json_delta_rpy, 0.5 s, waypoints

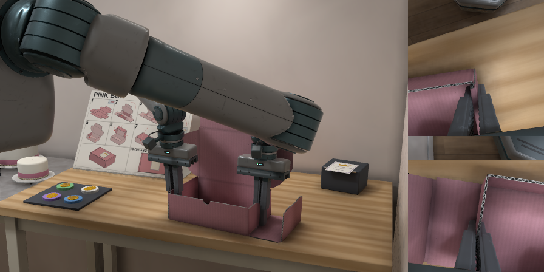R 640 -212 16, -9 -2 -100, -24 97 0, 3. L 542 1 41, 9 3 -100, -24 97 0, 8. Base. Camera -368 -933 529, 72 66 -23, 67 -74 0

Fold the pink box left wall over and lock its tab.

{"right": {"position": {"x": 0.0, "y": 0.0, "z": 50.0}, "rotation": {"roll": -0.1, "pitch": 0.1, "yaw": 0.8}, "grip": 0.28}, "left": {"position": {"x": 0.0, "y": 0.0, "z": -8.0}, "rotation": {"roll": -0.2, "pitch": 0.3, "yaw": 0.0}, "grip": 0.03}, "base": {"forward": 0.2, "left": -0.3, "turn_left": 0.0}}
